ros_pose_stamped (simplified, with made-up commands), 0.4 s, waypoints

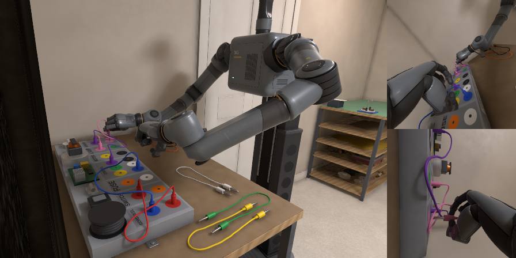R 695 -223 95, 79 -48 -38, 61 65 45, 1, tips 16 33 108, 25 56 109, 6 45 63, -14 43 56. L 598 178 136, 17 -47 -87, -29 82 -50, 9, tips 17 -28 107, 26 -64 109, 6 -44 75, -13 -40 67. Base. Camera 762 864 408, -40 -87 -28, -91 41 4
right_pose: {position: {x: 0.6952, y: -0.2227, z: 0.0946}, orientation: {x: 0.417, y: 0.719, z: -0.009, w: 0.556}}
right_gripper: {position: 0.0008}
right_thumb: {thumb_x: 0.0159, thumb_y: 0.0330, thumb_z: 0.1078}
right_index: {index_x: 0.0247, index_y: 0.0558, index_z: 0.1088}
right_middle: {middle_x: 0.0056, middle_y: 0.0450, middle_z: 0.0633}
right_ring: {ring_x: -0.0136, ring_y: 0.0427, ring_z: 0.0560}
left_pose: {position: {x: 0.5977, y: 0.1780, z: 0.1362}, orientation: {x: -0.167, y: 0.952, z: -0.253, w: 0.044}}
left_gripper: {position: 0.0094}
left_thumb: {thumb_x: 0.0174, thumb_y: -0.0282, thumb_z: 0.1070}
left_index: {index_x: 0.0255, index_y: -0.0643, index_z: 0.1089}
left_middle: {middle_x: 0.0056, middle_y: -0.0440, middle_z: 0.0751}
left_ring: {ring_x: -0.0131, ring_y: -0.0401, ring_z: 0.0666}
base: {forward: 0.0000, left: 0.0000, turn_left: 0.000}

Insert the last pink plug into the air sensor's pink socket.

right_pose: {position: {x: 0.6950, y: -0.2255, z: 0.0902}, orientation: {x: 0.417, y: 0.719, z: -0.009, w: 0.556}}
right_gripper: {position: 0.0000}
right_thumb: {thumb_x: 0.0180, thumb_y: 0.0417, thumb_z: 0.1044}
right_index: {index_x: 0.0237, index_y: 0.0469, index_z: 0.1037}
right_middle: {middle_x: 0.0056, middle_y: 0.0448, middle_z: 0.0637}
right_ring: {ring_x: -0.0134, ring_y: 0.0425, ring_z: 0.0562}
left_pose: {position: {x: 0.5976, y: 0.1779, z: 0.1363}, orientation: {x: -0.167, y: 0.952, z: -0.253, w: 0.044}}
left_gripper: {position: 0.0099}
left_thumb: {thumb_x: 0.0173, thumb_y: -0.0283, thumb_z: 0.1070}
left_index: {index_x: 0.0256, index_y: -0.0649, index_z: 0.1089}
left_middle: {middle_x: 0.0056, middle_y: -0.0440, middle_z: 0.0750}
left_ring: {ring_x: -0.0132, ring_y: -0.0401, ring_z: 0.0669}
